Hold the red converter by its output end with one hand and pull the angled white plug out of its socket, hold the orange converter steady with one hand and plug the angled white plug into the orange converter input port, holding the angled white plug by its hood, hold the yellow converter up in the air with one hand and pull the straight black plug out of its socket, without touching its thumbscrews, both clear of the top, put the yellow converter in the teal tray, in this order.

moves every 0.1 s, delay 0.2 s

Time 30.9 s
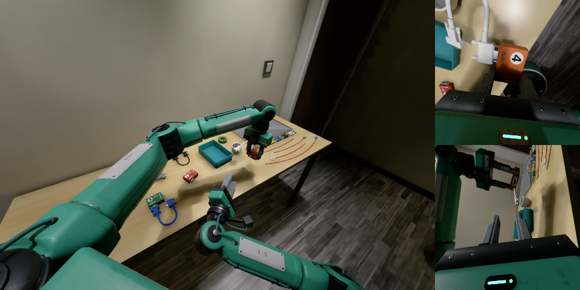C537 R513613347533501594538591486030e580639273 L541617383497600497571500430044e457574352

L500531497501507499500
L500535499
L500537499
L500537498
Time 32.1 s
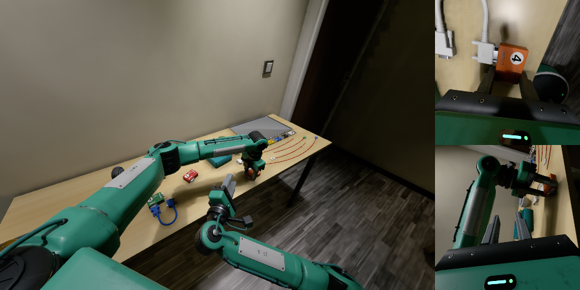C537 R513612347533501594538591486030e580639273 L541649382500600500555500417050e454589350

hold
hold
hold
R499499500 L500493499
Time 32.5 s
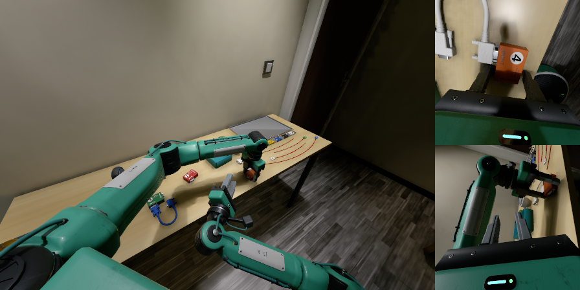C537 R513613347533501594538591486030e580639273 L541649382500600500555500417061e454589350

R497498501500500499500 L500486499
R494498504 L500474499e499487503
R491498507499500498500 L498466499e498481505
R489499510499500497500 L492464503
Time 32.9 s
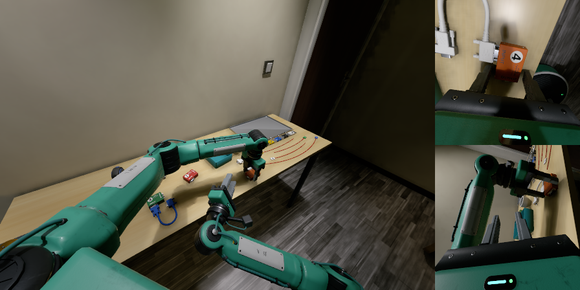C537 R512612347533501594539591486030e579639273 L541647382500600500555500417061e454588350

R487499511499500497500 L483469507
R486499511499500497500 L471480513
R486499510499500497500e489492510 L463491516
R491499506e497488514 L473497511
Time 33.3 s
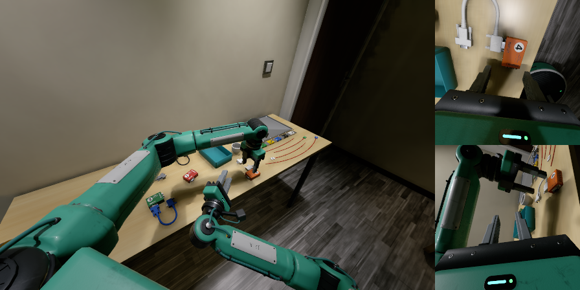C537 R508612352533500594542590485030e575638276 L537633384500600500555500417061e450581352

R497498502500500499500e505484516
Re508484516 L501499499
R499498501500500499500 L490499504500500500495
R492499506499500498500 L468501514
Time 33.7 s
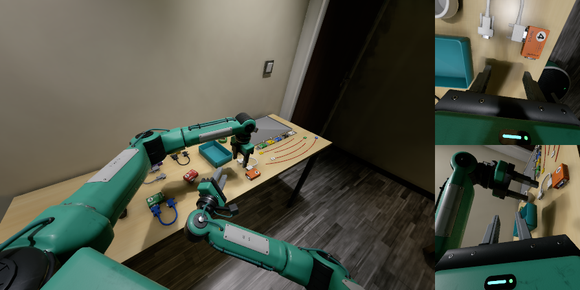C537 R504612355533500594545588484030e573634281 L527631388500600500555500417061e442580352

R486498511499500497500 L450501523
R484498512499500497500 L445502525e463499496
R486498512499500497500 L445502525e465495496
R487498511499500497500 L447502524
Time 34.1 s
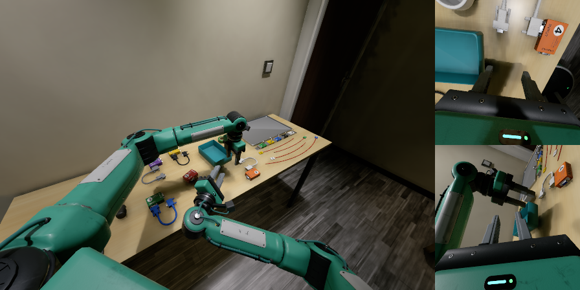C537 R501612357534500594547587483030e571630285 L516631394500600500555500417056e433580352

R487499511498500497500 L446501525
R486499511498499497500 L446501524
R486498511499499497500 L446501525
R487498511499500496500 L447501524
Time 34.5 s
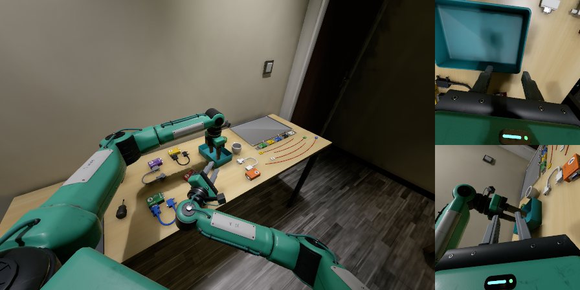C537 R495612363534500594551584481030e565628287 L493633405500600500555500416056e418579350

R486498511499500496500 L446501525e481496494
R486498512499500497500 L446501525e484495495
R486498511499500497500 L447501524e488497496
R487499511499500497500e487487509 L446501524e491498497
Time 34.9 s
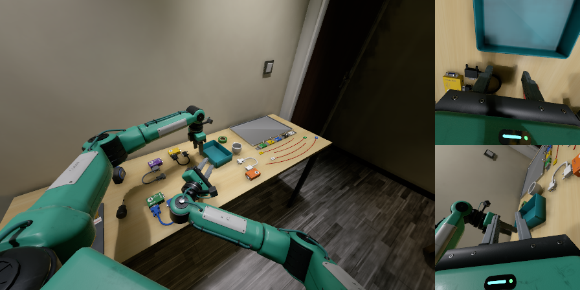C537 R489611368534500594555581480030e559626289 L471634415500600500555500416056e408578346

R488498510499499497500e490483512 L450501523e495497498
R489498509499499497500e491484511 L457500520
R492498507e492486509 L467500515
R495498504499500499500e494488508 L479499508
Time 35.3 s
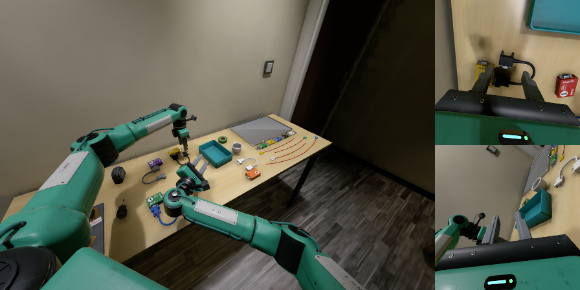C537 R484611373534500594559578479030e553621293 L449635426500600499555499416056e403577345

R497498501e497491505 L489499504
R499499499500500500500 L496498501
hold
hold
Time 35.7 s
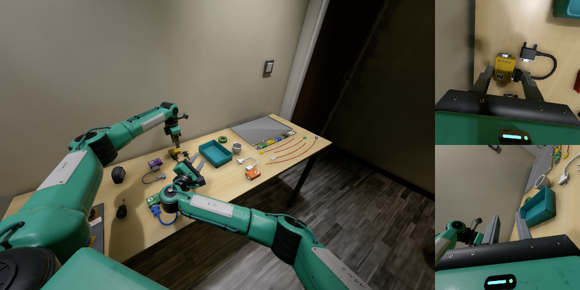C537 R481611376533500594561576478030e551616296 L439635431500600500555500416056e403576344

hold
R501499499 L500501498
L500505499
L500511499
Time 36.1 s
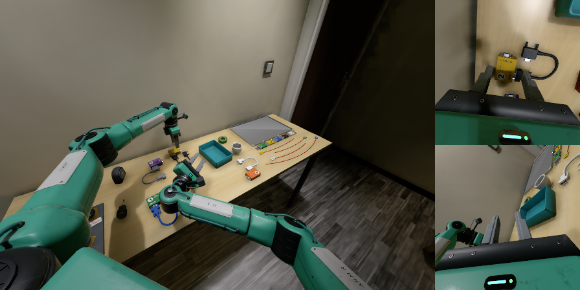C537 R481611375533500594561577478030e551616296 L438636431500600500555500416056e403576344

L501517499
L501521499
L500522499
L500518499
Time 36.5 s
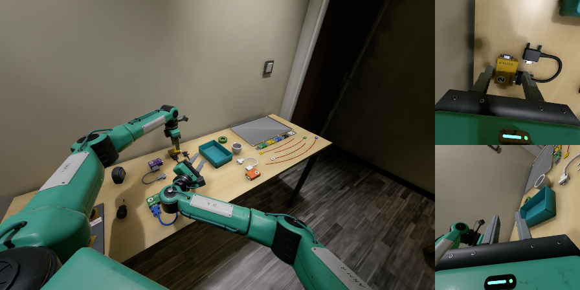C537 R481611376533500594561577478030e551616296 L438641431500600500555500417056e404578344

L500511499
L500505499
L500502498
hold
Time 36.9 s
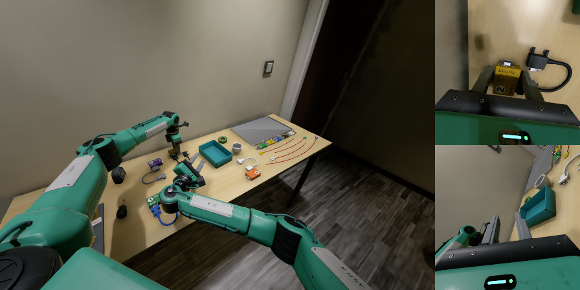C537 R481611376533500594561577478030e551616296 L438648431500600500555500416056e405582344

hold
L501498499500500500475
hold
hold
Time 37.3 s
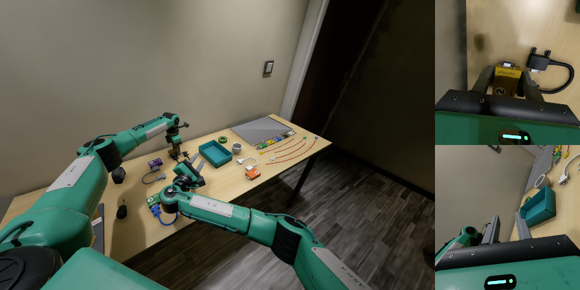C537 R481611376533500594561577478030e551616296 L438649431500600500555500416056e405582344

hold
hold
hold
L501492498
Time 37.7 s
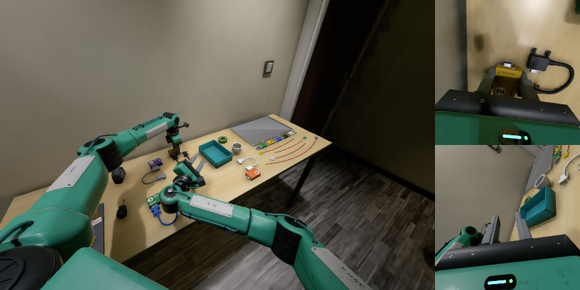C537 R481611376533500594561577478030e551616296 L438649431500600500555500416044e405582344

L502483496
L506470492498498498500
L511461486496495497500
L521461479492491494500
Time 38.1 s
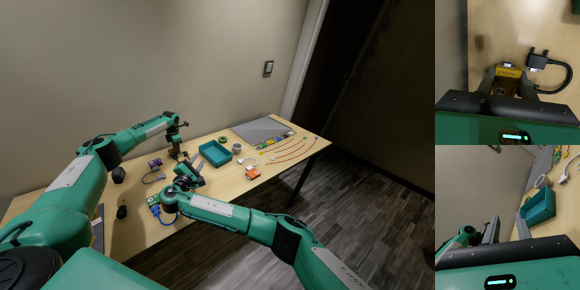C537 R481611375533500594561577478030e551616296 L438647431500600500555500416044e404581344

L529467473489488492500e501492502
L535476469487485489500e500497501
L540480466486483487500
L542483465486482485500
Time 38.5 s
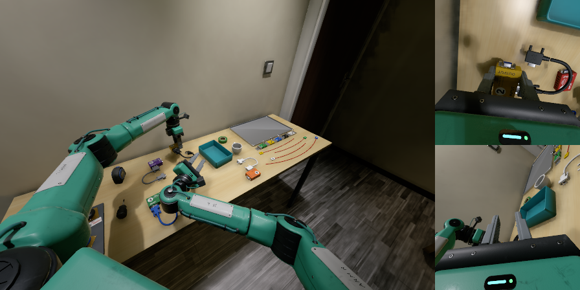C537 R481611376533500594561577479030e551616296 L446633423508599491564488424044e402577344

L543483465487482484500
L543483465488482483500
L543483467489482483500e485513488
L539484471491484484500e486511489
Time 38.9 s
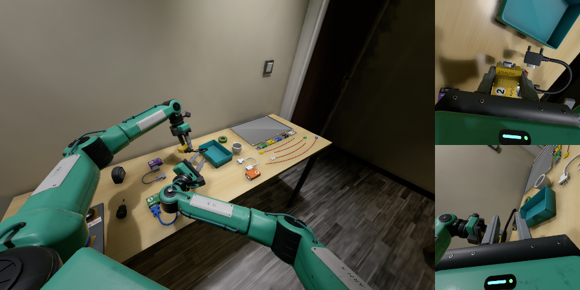C537 R481611376533500594561577478030e551616296 L462625410531592478575462446044e398579342

L531486477494487487500e488510490
L522490483496491490500e491507493
L514494489497494493500
L507497494
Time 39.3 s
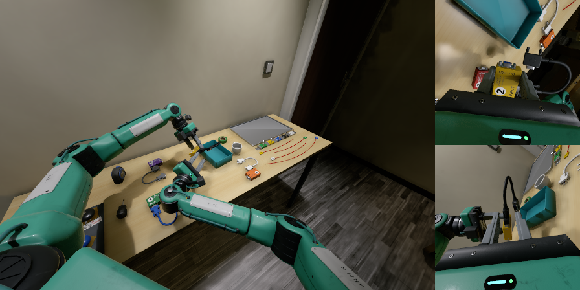C537 R481611376533500594561577478030e551616296 L478619399554581477575441469044e392584337

hold
hold
hold
hold
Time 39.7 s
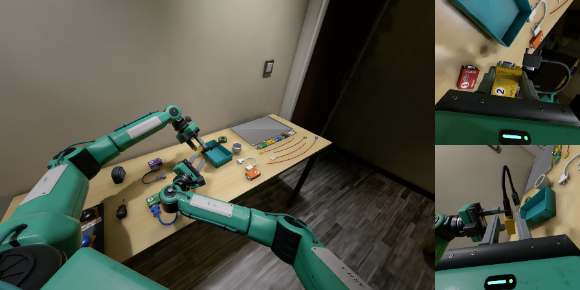C537 R481611376533500594561577478030e551616296 L481618396560577478572436475044e390584336

R502499505
R503500512500499500500
R505501516 L501498499
R505501516
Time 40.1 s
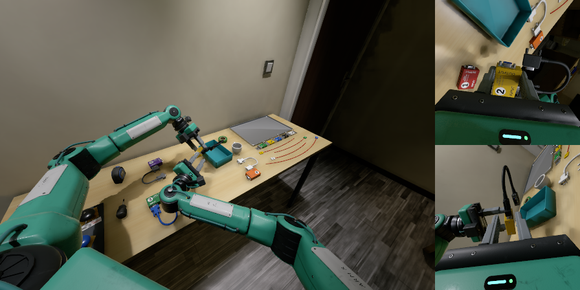C537 R481611376533500594561577479030e551616296 L481618396560577478572436475044e390585336

R506499515e500493504
R505498513e500492504
R505499510
R504499507
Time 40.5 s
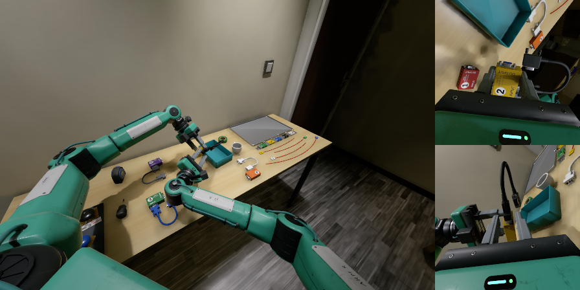C537 R483612384533500594561576479030e551614297 L481618396560577478572436475044e390585336

R502499503
R501498501
hold
R501498499500500500470
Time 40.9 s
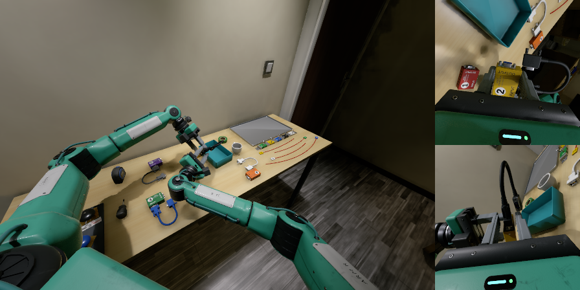C537 R484612387533500594561577479030e551613298 L481618396560577478572436475044e390585336

R501499498
hold
hold
hold
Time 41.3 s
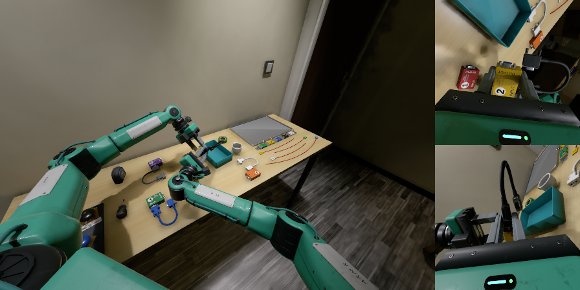C537 R484612388533500594561576479014e551613298 L481618396560577478572436475044e390585336

hold
R501498498
R502497498
R504496497
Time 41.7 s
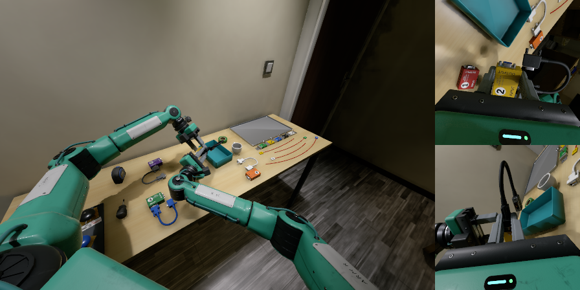C537 R484612387533500594561576479014e551613298 L481618396560577478572436475044e390585336

R506494497
R508492496
R509490496
R511489495
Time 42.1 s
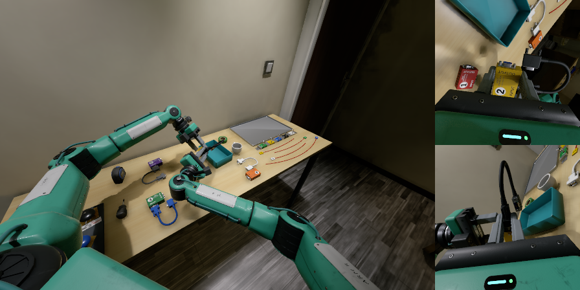C537 R485611387532501595561576479014e553613298 L482618396561576478572435475044e390585336

R512489495
R508492496
R506493497
R504495497
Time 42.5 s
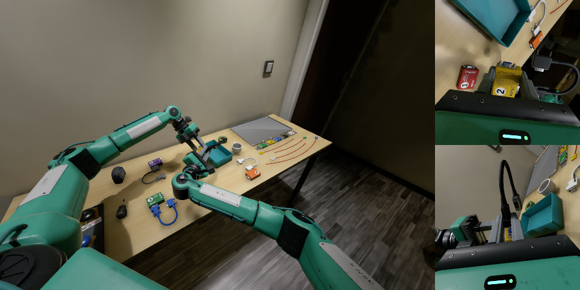C537 R488608386533501595561576479014e556613298 L481618396561576478572436475044e390585336

R503497498
hold
hold
hold
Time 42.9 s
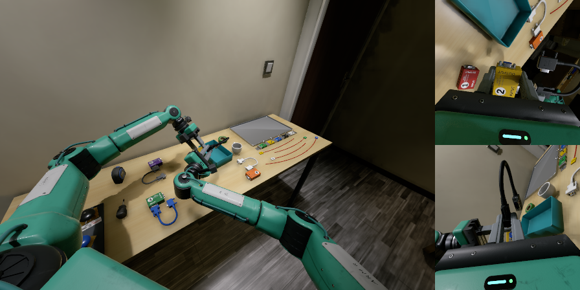C537 R490607385533500595561576479014e558613298 L481618396560577478572436475044e390585336

hold
hold
hold
hold
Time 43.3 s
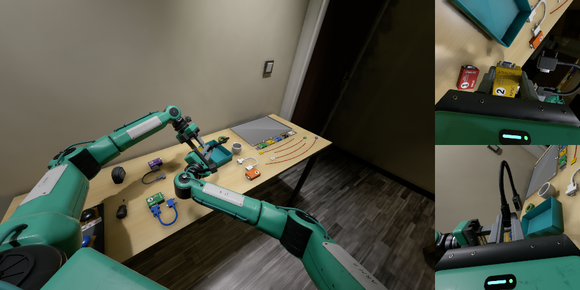C537 R490607386533500594561576479014e558613298 L481618396560577478572436475044e390585336

R502500496498500502500 L501499500
R504502494495500504500e503501500 L501500502501500502500
R507505491491500509500e505505497 L503501508502502506500
R509508488487500513500e506510494 L506503515504504511500
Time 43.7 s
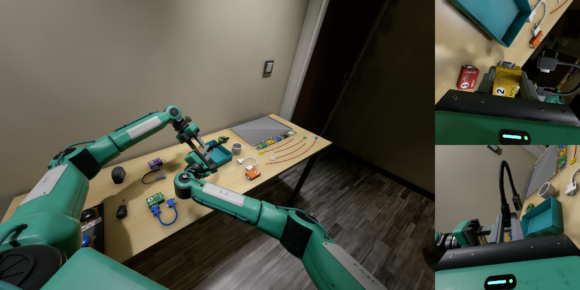C537 R490607385533502595560577478014e558613298 L481618396561577478572436475044e390585336

R510512484483500517500e505514491 L512506523507505517500
R510515482480500519500 L516509530509507522500
R509516482479500519500 L522509533511508525500
R506517482479500520500 L527509533512508525500
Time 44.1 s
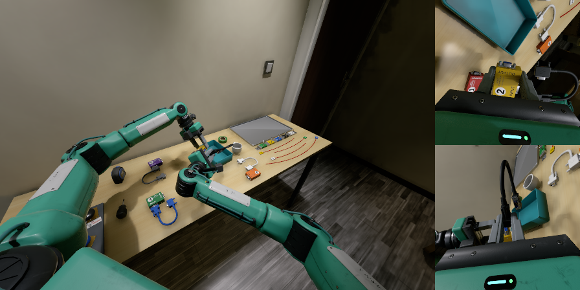C537 R493610381530524592546581464014e561617296 L484620403548586480579448468044e399582342

R504517481480500520500e496515488 L530508530513507523500
R501517481480500520500e495514489 L529507525512506520500
R500517482480500519500e493513489 L523510517509505514500
R498518484481500517500 L515516510506503509500
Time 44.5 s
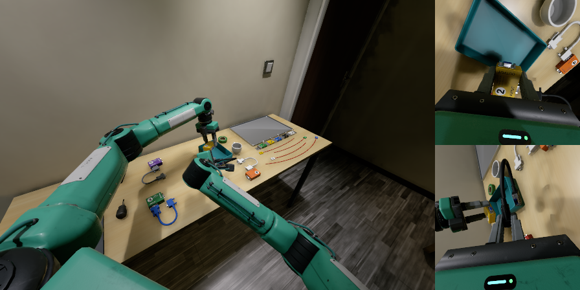C537 R496618373518558580524576439014e560625290 L493625416515598490587482453044e424575351

R497518488486500513500 L506523504
R498520491490500509500 L502528500
R499522495495500505500 L500531499
R501524497498500502500 L501530499500501500500
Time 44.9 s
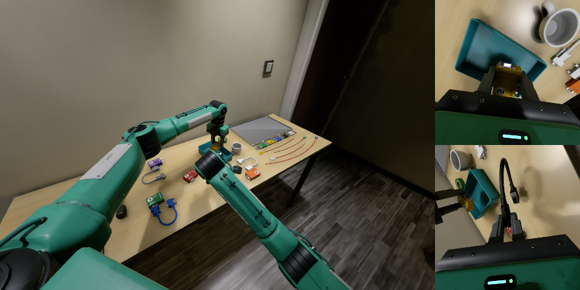C537 R495625368501579561507561421014e557630285 L500632422500600499585500448044e438575353

R501526498e506509491 L501524498
R501526499e506508492 L501517498
R501524499e504507492 L501509498
R500520499e503507493 L500503499501500500515
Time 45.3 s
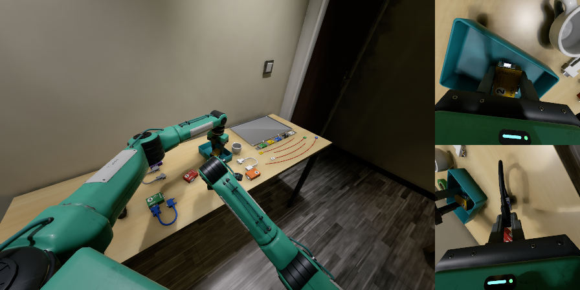C537 R495636366498582557504557418014e557635281 L500644422500600499585499447044e440581352

R501514499 L500499499
R501509499500500501500
hold
hold
